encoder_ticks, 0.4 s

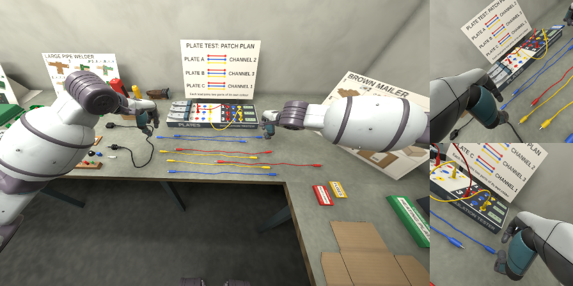R joints 113 57 -104 116 37 -60 75, 729 -230 825, 6 -4 -100, 100 2 6, 9, tips 24 37 133, 26 79 135, 9 54 93. L joints 55 52 -18 128 48 -90 29, 636 281 925, -3 2 -100, -98 20 3, 15, tips 21 -34 153, 23 -83 155, 9 -54 93. Torso joints 406. Base. Camera 222 2 1351, 63 3 -78, 4 -100 0
3336,2701,868,3367,2469,1364,2901,9,24,37,133,26,79,135,9,54,93,2672,2634,1847,3500,2595,1025,2375,15,21,-34,153,23,-83,155,9,-54,93,406,0,0,2048

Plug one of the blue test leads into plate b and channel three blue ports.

3323,2642,875,3403,2440,1275,2983,9,25,38,133,27,78,135,9,54,93,2650,2643,1857,3367,2604,1129,2271,15,21,-34,153,23,-83,155,9,-54,93,407,0,0,2048
